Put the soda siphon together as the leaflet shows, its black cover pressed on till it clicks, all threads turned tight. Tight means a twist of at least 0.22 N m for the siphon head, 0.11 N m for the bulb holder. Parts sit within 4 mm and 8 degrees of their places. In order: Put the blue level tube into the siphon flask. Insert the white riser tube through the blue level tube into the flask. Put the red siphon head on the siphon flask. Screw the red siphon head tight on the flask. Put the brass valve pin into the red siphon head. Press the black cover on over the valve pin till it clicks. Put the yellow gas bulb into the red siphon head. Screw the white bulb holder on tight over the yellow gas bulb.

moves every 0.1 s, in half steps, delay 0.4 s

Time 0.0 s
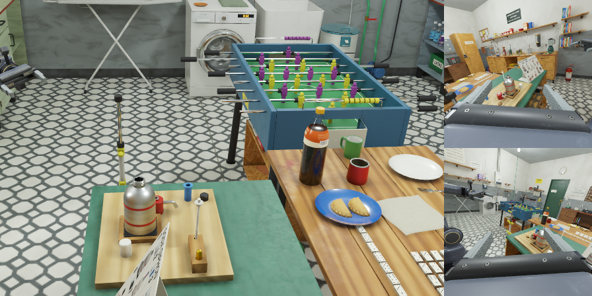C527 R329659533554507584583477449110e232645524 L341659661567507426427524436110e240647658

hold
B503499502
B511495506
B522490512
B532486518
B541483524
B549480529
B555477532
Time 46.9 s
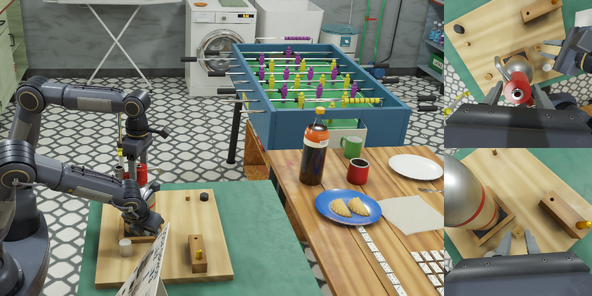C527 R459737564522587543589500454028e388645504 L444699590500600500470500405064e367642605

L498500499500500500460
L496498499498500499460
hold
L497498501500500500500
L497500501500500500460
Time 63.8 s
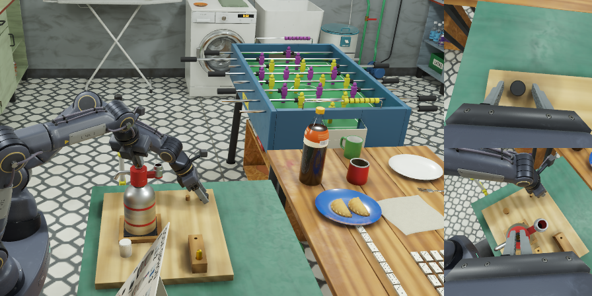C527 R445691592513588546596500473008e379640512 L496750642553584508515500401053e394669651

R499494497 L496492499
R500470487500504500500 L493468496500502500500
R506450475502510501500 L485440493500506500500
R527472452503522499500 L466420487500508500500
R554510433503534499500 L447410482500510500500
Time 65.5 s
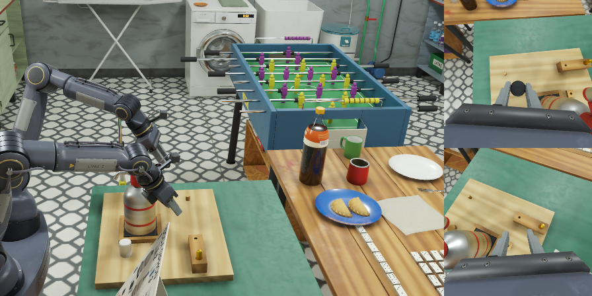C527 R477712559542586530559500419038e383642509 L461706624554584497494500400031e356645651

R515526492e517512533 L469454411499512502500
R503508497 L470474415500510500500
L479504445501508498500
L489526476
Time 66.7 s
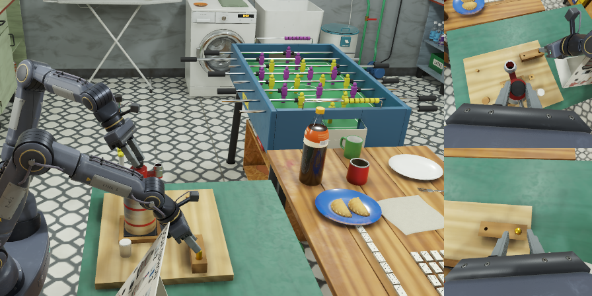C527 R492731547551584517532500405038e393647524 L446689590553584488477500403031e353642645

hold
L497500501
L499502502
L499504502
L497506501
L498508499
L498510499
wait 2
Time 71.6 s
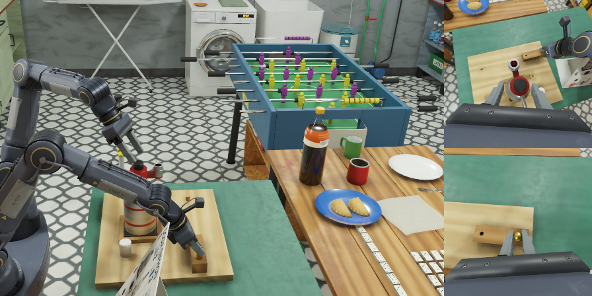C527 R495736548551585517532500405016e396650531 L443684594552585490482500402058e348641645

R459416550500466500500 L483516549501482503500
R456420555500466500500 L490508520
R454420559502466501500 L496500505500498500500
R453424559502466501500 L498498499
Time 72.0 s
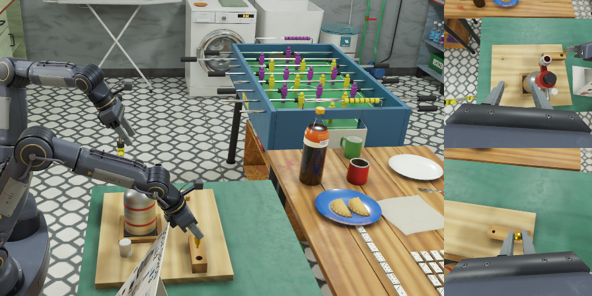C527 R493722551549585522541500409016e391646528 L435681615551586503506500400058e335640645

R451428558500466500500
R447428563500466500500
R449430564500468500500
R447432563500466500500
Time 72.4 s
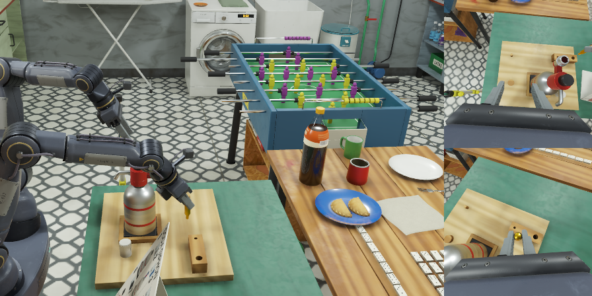C527 R484704563541585534563500422016e385643524 L433683622549587507514500401058e331640645

R446438565500466500500
R443440568502466501500
R450462560502472501500
R462494543500478500500
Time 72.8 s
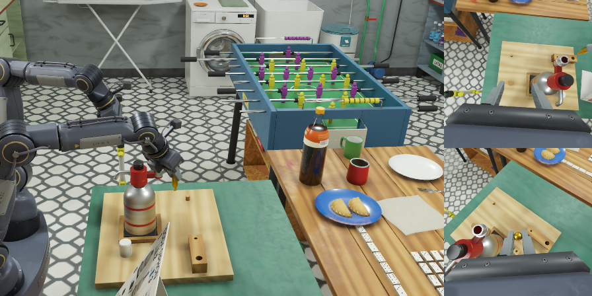C527 R473689577532585543580500441016e381641524 L433683622549587507514500401058e331640645

R476510524500486500500
R489506509
R496500501
hold
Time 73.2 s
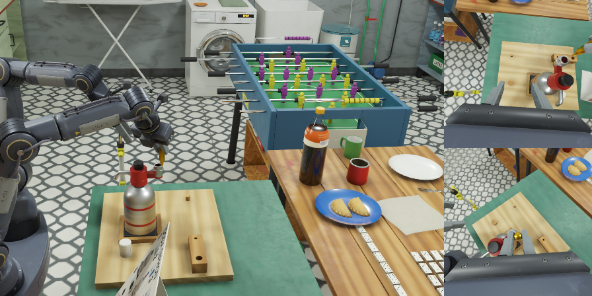C527 R462677591521585549592500462016e382642527 L433683622549587507514500401058e331640645

hold
hold
hold
hold
hold
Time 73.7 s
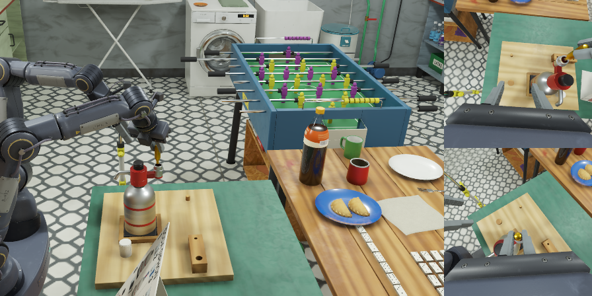C527 R459679594518585550594500467016e381642527 L433683622549587507514500401058e331640645

R498498499500498500500
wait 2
R501500498
R501502496
R501504498
R499506497
R497514497
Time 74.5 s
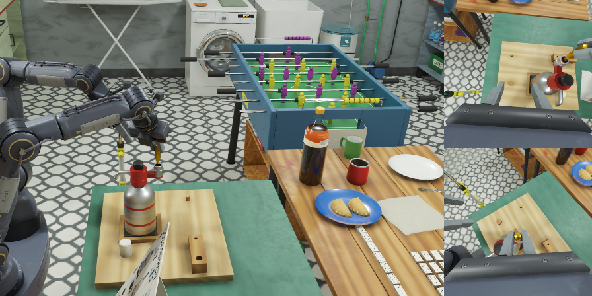C527 R459679594517585550595500468016e382642527 L433683622549587507514500401058e331640645

R497522497
R498528499
R498532499
R498526499
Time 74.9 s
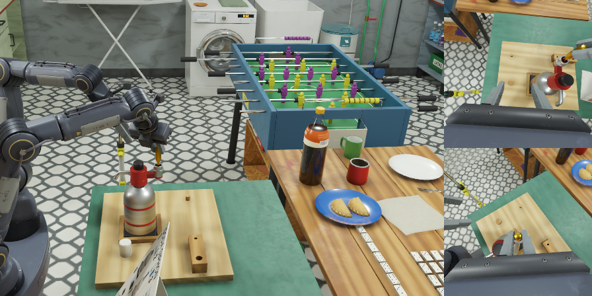C527 R460680594517585550595500468016e382642527 L433683622549587507514500401058e331640645

R499516497
R499506497
hold
hold
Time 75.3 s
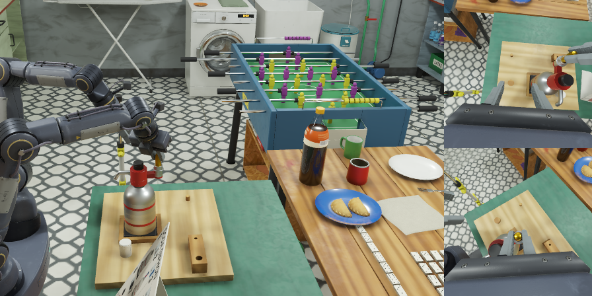C527 R460687594517585550595500468016e381642526 L433683622549587507514500401058e331640645

R498498499500500500514
hold
hold
hold
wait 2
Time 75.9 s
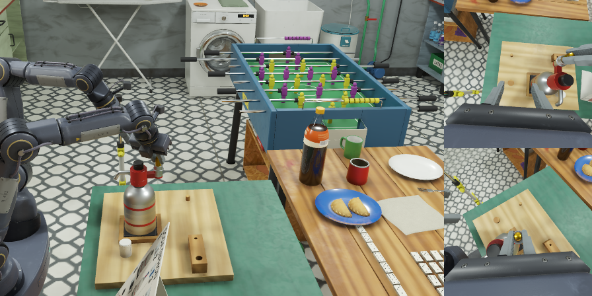C527 R460688594517585550595500468016e381642526 L433683622549587507514500401058e331640645

R495486494 L499498497492488500500
R493462487 L499498497480464498500
R489448469500504500500 L498498499466440494500
R479448445500510500500 L496498499456420493500
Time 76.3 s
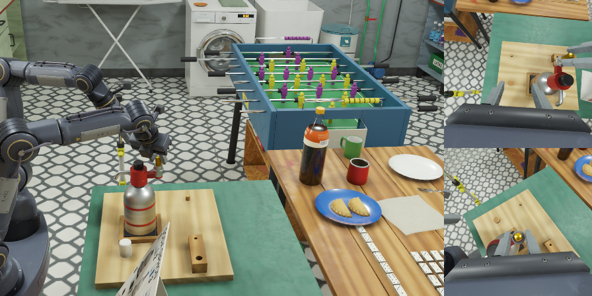C527 R460688594517585550595500468030e381642526 L433683622549587507514500401058e331640645

R471456424500512500500 L496498499450410493500
R468470413497512501500 L499500497448408492500
R468478408497514501500 L499500497446404492500
R466482408497514501500 L498498499446404492500
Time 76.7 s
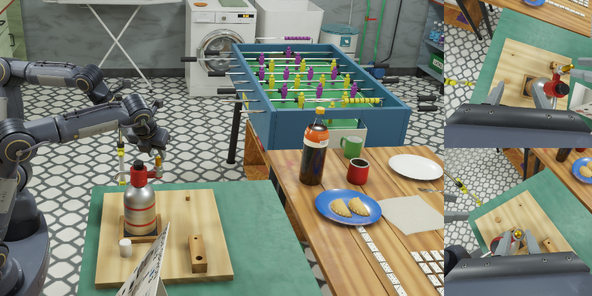C527 R459682591517585550594500467030e380641524 L433683622550587507538486409058e331640645

R466484408497514501500 L498498499446408492500
R464484405497514501500 L498498499446406492500
R466486408498514499500 L498498499446406492500
R466488408498514499500 L498500499446408492500
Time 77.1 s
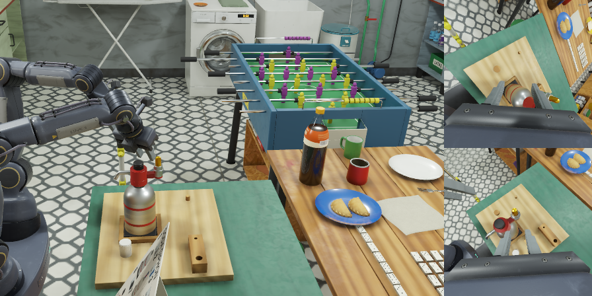C527 R453675573522585547591500458030e370638512 L433683621549587507583456465058e331640645

R464490407499514502500 L498500499445406494500
R464492405499514502500 L498498499445404494500
R469496417497514501500 L498498499446404492500
R475504438497510501500 L498498499448406492500
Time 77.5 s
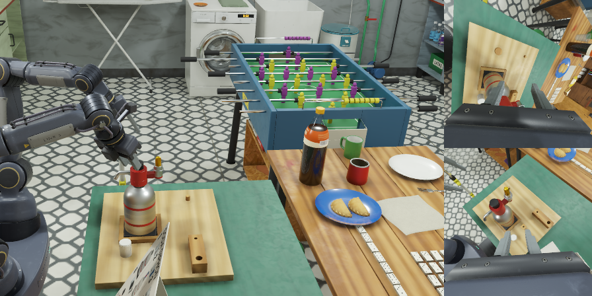C527 R445672553527586544586500448030e360638496 L433683622550586507576452544058e331640645

R485506462497506501500 L497500501452416493500
R493504483 L497500501458428493500
R496498499 L490504493471446497500
R497498501 L475514478487464502500
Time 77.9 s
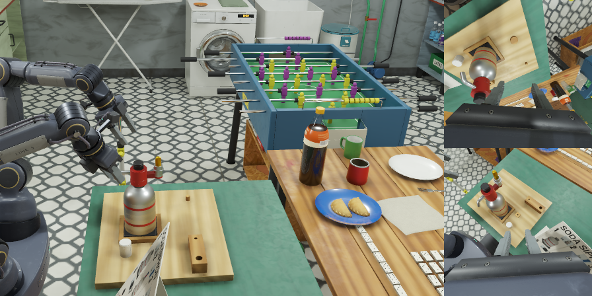C527 R438670533531586541580500440030e351642482 L433683621549587507522480595058e331640645

L461524463496470507500
L452530454496470511500
L449534449496468511500
L447534448496468511500
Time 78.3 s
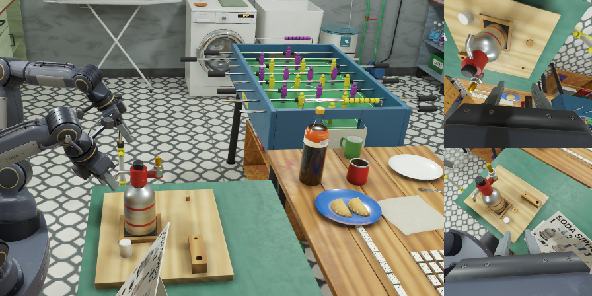C527 R437671528531587539578500437030e349644479 L433684621549587508469509595058e331640645

L448534446495466511500
L448536444492466512500
L454536444492466512500
L463538443493466510500
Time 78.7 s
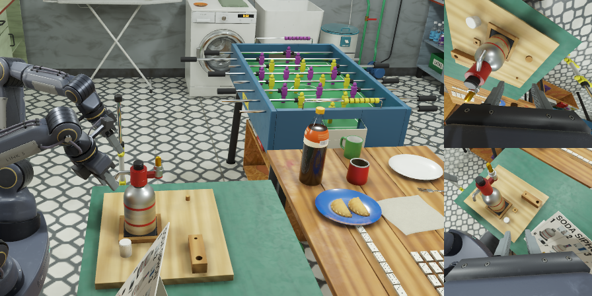C527 R437671528531587539578500437030e349644479 L423690611540590515447509585058e334640645

L473542437491466510500
L485544435491466510500e575506479
L501544437491466508500e581510475
L516544440489466507500
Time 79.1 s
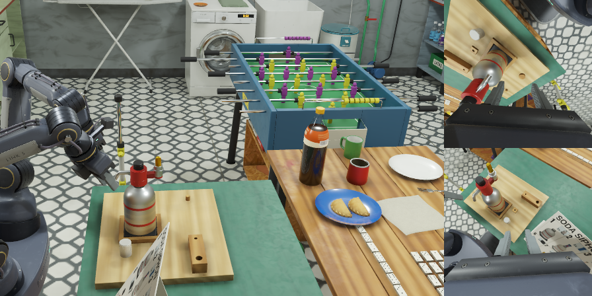C527 R437671528531587539578500437030e349644479 L413698599527594520427507568058e342640644

L528542442487466507500
L539538447487466507500
L548538452488466505500
L551536457488468505500
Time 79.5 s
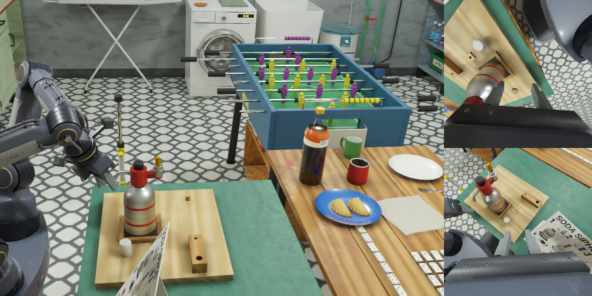C527 R437671528531587539578500437030e349644479 L410708586516597520412505547058e358641639

L555534456486466504500
L555534458487466502500
L555536458487466500500
L554540460487468500500
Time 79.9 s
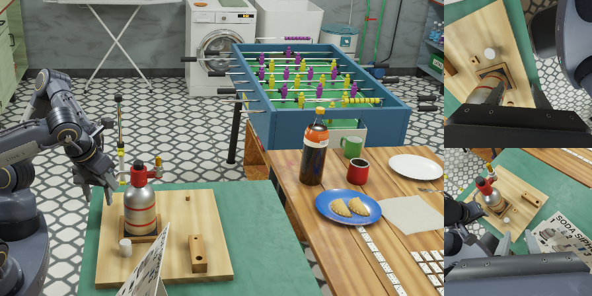C527 R437671528531587539578500437030e349644479 L418717574506599515403503523058e373645631

L545542468489472501500e542534479
L527540479492480500500e530526490
L514530490494488498500
L503514499
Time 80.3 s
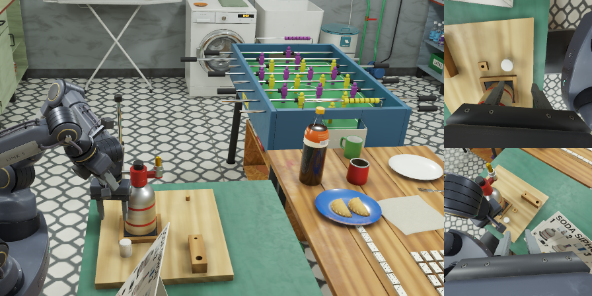C527 R437671528531587539578500437030e348644479 L430724564501600506400501497058e385651623

hold
hold
hold
hold
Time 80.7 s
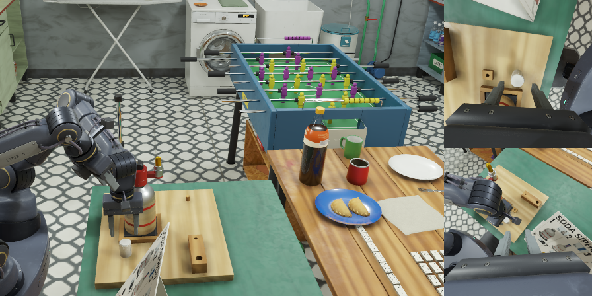C527 R437671528531587539578500437030e348644479 L438733559500600500402500481058e391657620

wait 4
R497498503 L499500502
hold
hold
L497498501
hold
L497500503
L497516503
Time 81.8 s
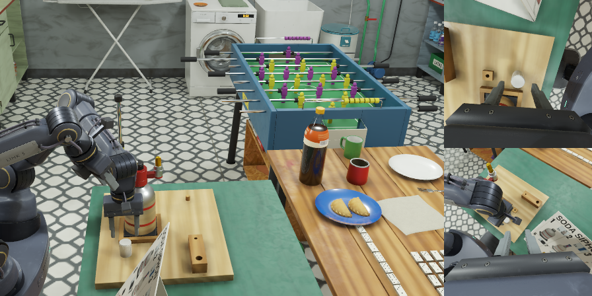C527 R437671528531587539578500437030e349644479 L438734559500600500402500481058e391657620

L496532505
L496538505
L499538504
L497536503
L497528501
L497516501
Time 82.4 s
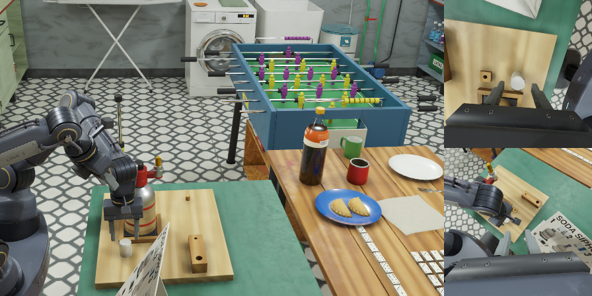C527 R437671528531587539578500437030e349644479 L438738560500600500402500481058e392657620

hold
hold
hold
L500498500500500500460
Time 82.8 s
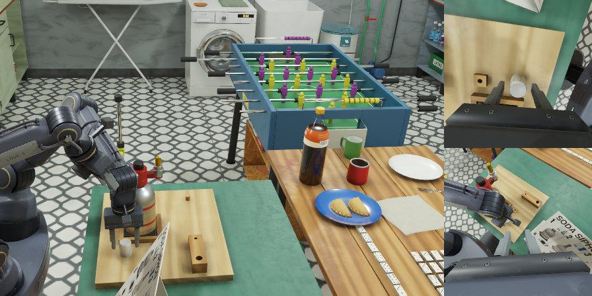C527 R437671528531587539578500437030e349644479 L438745560500600500402500481058e394659619

L498498499500500500460
L497498501500500500460
hold
L497498501500500500460
L497500501500500500461
hold
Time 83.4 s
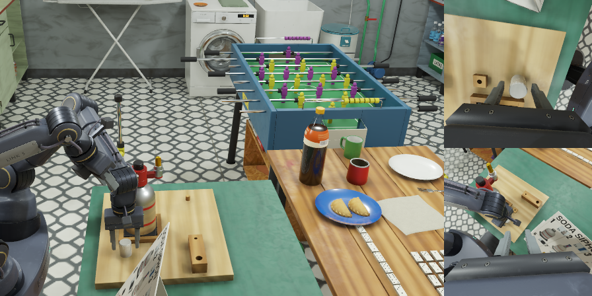C527 R437671528531587539578500437030e349644479 L438746560500600500402500481058e394659619

hold
L499486502500498500500
L499462502500492500500
L497432501500484500500e482482505
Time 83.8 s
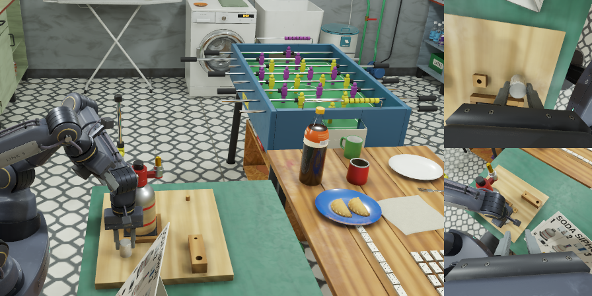C527 R437671528531587539578500437030e349644479 L438746560500600500402500481035e394659619

L497406501500476500500e474476504
L497394503500470500500e470474501
L496392505500468500500e470476497
L498392508500468500500e473480494
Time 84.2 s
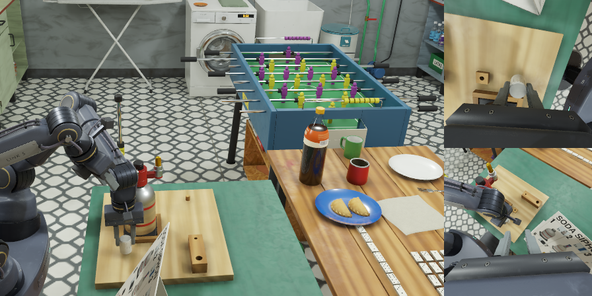C527 R437671528531587539578500437030e349644479 L438740560500600500403500477034e393658619

L497394510500468500500
L496392511500468500500e469478478
L495392515500468500500e464474468
L494396521500468500500e464476466
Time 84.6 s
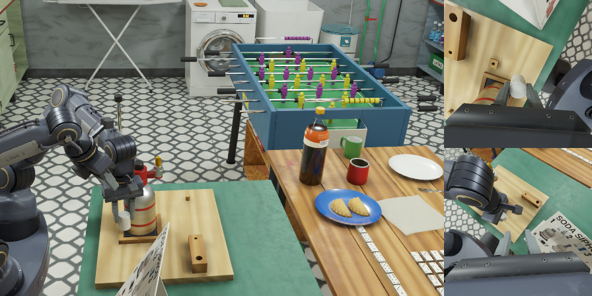C527 R437671528531587539578500437030e348644479 L437718561500600500410500456034e387653620

L495398530502468501500e464480460
L492410546502468501500e462482467
L489430568501468498500e457480489
L501454586501468498500e469486505
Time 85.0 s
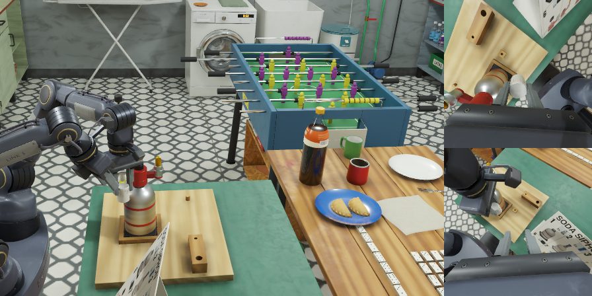C527 R437671528531587539578500437030e349644479 L437695563500600499424499435034e380648616

L522472593500468500500e499498510
L543484578500470500500e527510500
L557492551500476500500e550526480
L554492527503482499500e556534467
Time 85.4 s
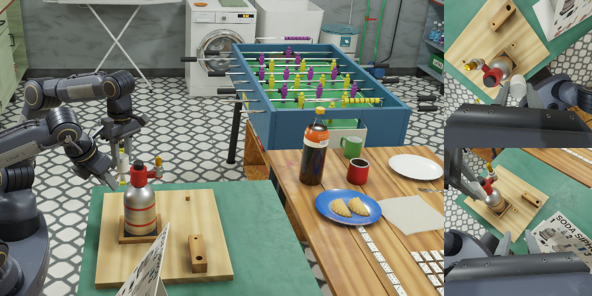C527 R437671528531587539578500437030e349644479 L436677575500600500442500419034e371643610

L532494512501488498500
L509496505
hold
hold
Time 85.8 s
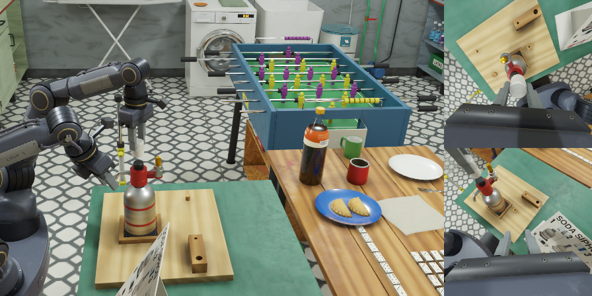C527 R437671529531587539578500437030e349644479 L446674589500600499459499409034e375646610

L497500501
R497498501
R497492501e503494499 L497500501e495492503
R497486501e503488499 Le492482504
R497482501e500482500 Le490474505
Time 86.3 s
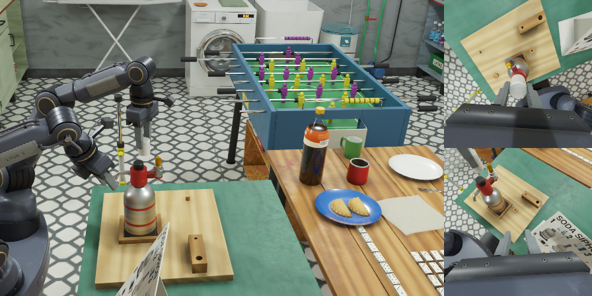C527 R437671528531587539578500437030e348644479 L449673590501600499463500407034e380649607

R497478501e500478500 L497500501e488470505
R497470501e500472500 Le486464504
R497466501e500468500 Le486460504
R497464503e500462500 Le486456504
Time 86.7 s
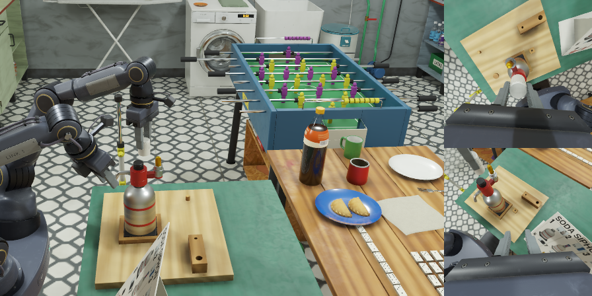C527 R437669528531587539578500437030e349643479 L449674590501600499463500407034e379647608

R497460503e499460502 Le486452504
R497458501e499458502 Le489452503
R497458501e500458500 Le491454503
R497456501e500458500 Le493454502
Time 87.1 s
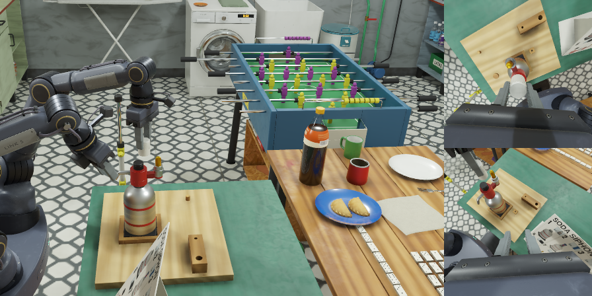C527 R437663528531587539578500437030e349637479 L449674590501600500463500407034e376639609

R497456501e500458500 Le493454502
R497458501e500458500 Le496456501
R497460501e500460500 Le497458501
R497464501e499464502 Le497464501
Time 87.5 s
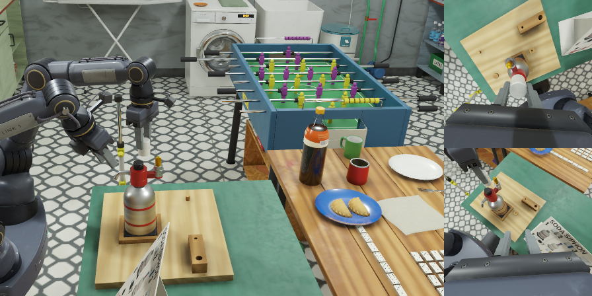C527 R437654529531587539578500437030e349628479 L449674590501600499463500407034e374629609

R497466501e499468502 Le500468500
R497472501e500472500 Le500472500
R497476501e500478500 L497496501e500478500
R497482501e500484500 Le500484500
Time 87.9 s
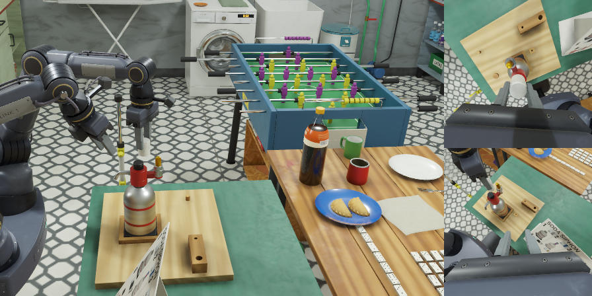C527 R437645528531587539578500437030e349619479 L449674590501600500463500407034e373619610

R497488501e499490502
hold
hold
hold
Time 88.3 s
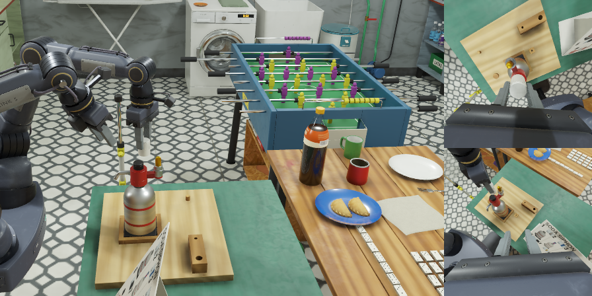C527 R437640528531587539578500437030e349613479 L449674590501600499463500407034e373613610

L520494508500494500500
L543494515502486501500e539522476
L549508517502484501500e544528467
R497498501 L538522512500486500500e534526471
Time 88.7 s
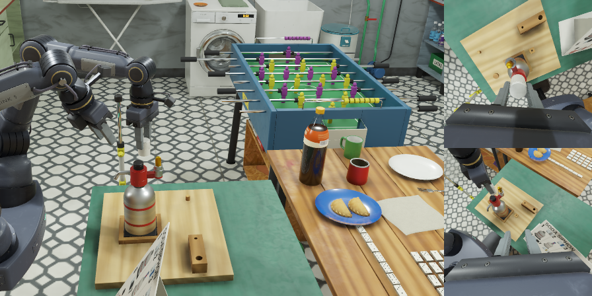C527 R437639528531587539578500437030e349612479 L449674590501600499463500407034e373612610

L517530507e518514483
L503532503e507506492
L497532501e503502497
L497528501e503502499
